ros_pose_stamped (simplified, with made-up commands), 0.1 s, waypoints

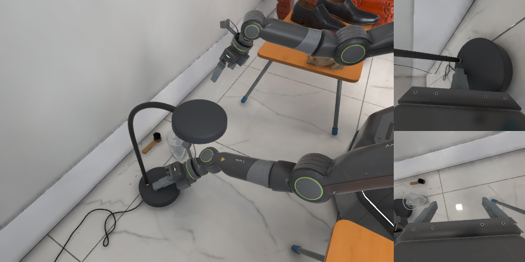R 740 27 255, 39 5 -92, -1 -100 -6, 110. L 706 453 53, 61 62 -50, -18 -51 -84, 0. Camera 344 706 763, 42 -54 -73, -79 -61 0
right_pose: {position: {x: 0.7402, y: 0.0269, z: 0.2551}, orientation: {x: -0.979, y: 0.012, z: -0.201, w: 0.026}}
right_gripper: {position: 0.1100}
left_pose: {position: {x: 0.7065, y: 0.4526, z: 0.0525}, orientation: {x: -0.834, y: 0.232, z: -0.241, w: 0.440}}
left_gripper: {position: 0.0000}

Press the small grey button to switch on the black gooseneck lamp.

right_pose: {position: {x: 0.7400, y: 0.0266, z: 0.2553}, orientation: {x: -0.979, y: 0.012, z: -0.201, w: 0.026}}
left_pose: {position: {x: 0.7057, y: 0.4514, z: 0.0476}, orientation: {x: -0.837, y: 0.228, z: -0.239, w: 0.437}}
